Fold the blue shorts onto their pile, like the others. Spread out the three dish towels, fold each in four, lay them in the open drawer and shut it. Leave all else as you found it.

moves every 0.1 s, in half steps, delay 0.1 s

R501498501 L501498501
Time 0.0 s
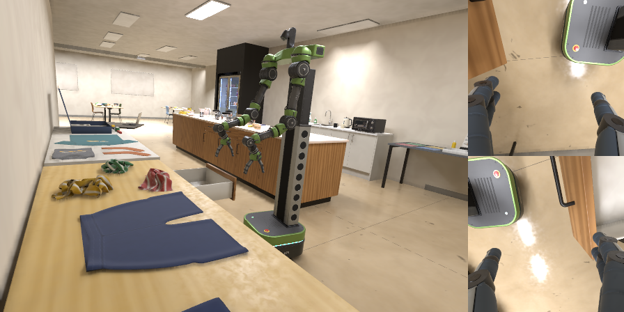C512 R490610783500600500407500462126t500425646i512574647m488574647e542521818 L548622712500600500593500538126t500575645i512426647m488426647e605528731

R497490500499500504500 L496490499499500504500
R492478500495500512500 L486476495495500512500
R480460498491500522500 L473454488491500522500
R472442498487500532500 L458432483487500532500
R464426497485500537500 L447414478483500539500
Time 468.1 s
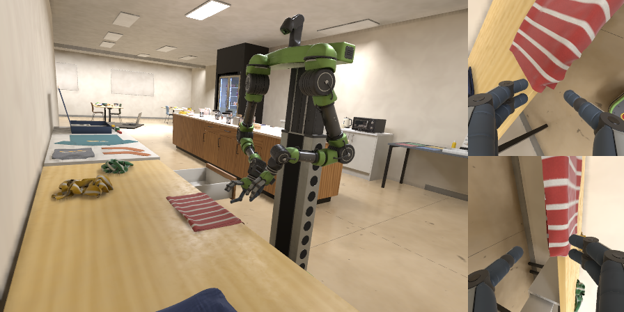C512 R505624584423541452465409478065t500458645i512540646m488540647e523554685 L526602530441571461520559578050t500534645i512467646m488467646e637551566

R505508456495500509500t500498500 L419490485534468496500
R505508456493500510500t500497500i500503500m500503500 L419490485534468496500i500499500m500498500
R505506456493500510500m500502500 L419490485534468496500
R505506456493500510500t500498500i500502500m500502500 L419490485532468497500i500498500
R505506456493500510500 L419490485532468497500
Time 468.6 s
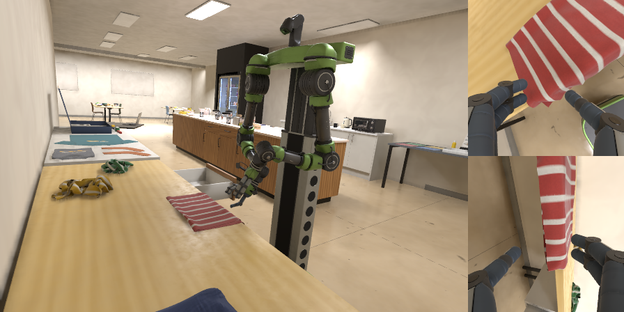C512 R505626574420533450472406482072t500455645i512544646m488544647e524558675 L509601527453582467500538593053t500536645i512465646m488465646e613561558

R505506456495500509500t500498500i500502500m500502500 L420490486531468496500t500501500
R504506457495500509500 L417492489531468493500
R498504460495500506500i500502500 L415494492529468489500
R494504465495500506500m500501500 L411498497528470485500
R490504466495500506500t500499500m500501500 L409500501526470480500m500499500
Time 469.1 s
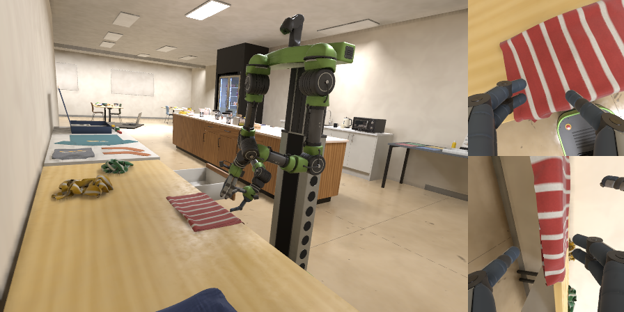C512 R506627566418526449478403486076t500453645i512546646m488546647e526561667 L493600525463590475481518596055t500537645i512464646m488465646e593564551

R489502468 L408502503524470476500
R487502469497500506500t500499500i500501500m500501500 L408502505524470476500
R487502469497498506500m500501500 L408502505526470475500
R489502468497498506500t500499500 L410502504524472476500t500501501m500499501
R487502469497500506500m500501500 L410502504524472476500
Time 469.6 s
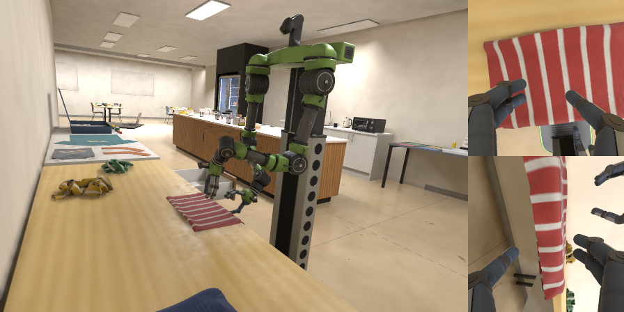C512 R503627559417522448482402488078t500452646i512547646m488547647e529562662 L475601526483598486463507593055t500537645i512464646m488464646e569561543

R489502471496500504500 L411504502524472476500i500499500m500499500
R492502473496500504500 L422502502522474479500
R493502480 L439502501518480484500
R497500486 L463500502509488490500
hold
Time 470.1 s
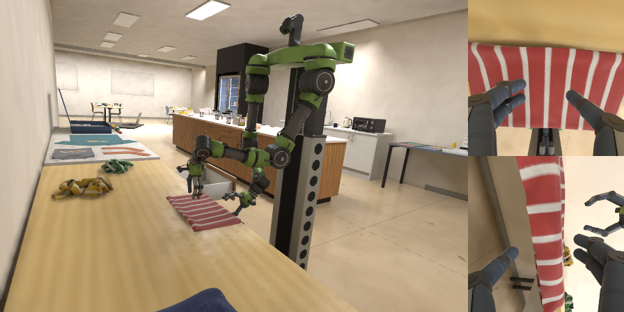C512 R501628554417518448484402490079t500452646i512547646m488547647e530563658 L460602526498600498449501586057t500538646i512464646m488463646e552554538

hold
hold
hold
R493500496
R483500489
